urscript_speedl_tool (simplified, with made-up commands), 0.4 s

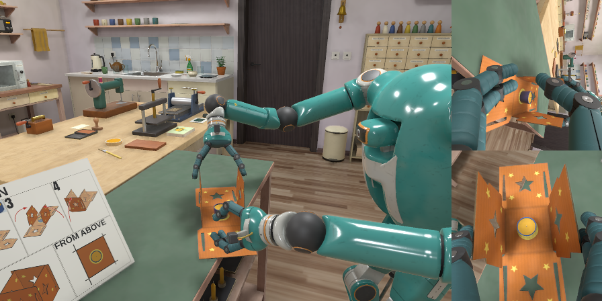R -21 383 892, 6 76 -65, -100 0 -9, 126, tips 0 -75 146, 12 74 146, -12 74 147. L -17 411 640, -69 36 63, -10 -91 40, 22, tips 0 20 145, 12 -19 147, -12 -19 147. Base. Camera 1319, 0 33 94, 100 0 0

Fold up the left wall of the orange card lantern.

right: speedl(in_tool([0.000, 0.000, 0.000, 0.00, 0.00, 0.00]), a=5)
right: rq_move(0)
right: set_thumb([0.000, 0.000, 0.000])
right: set_index([0.000, 0.000, 0.000])
right: set_middle([0.000, 0.000, 0.000])
left: speedl(in_tool([-0.131, -0.183, -0.060, -0.61, -0.17, -0.32]), a=5)
left: rq_move(211)
left: set_thumb([0.000, 0.000, 0.000])
left: set_index([0.000, 0.000, 0.000])
left: set_middle([0.000, 0.000, 0.000])
set_base([0.000, 0.000, 0.000])
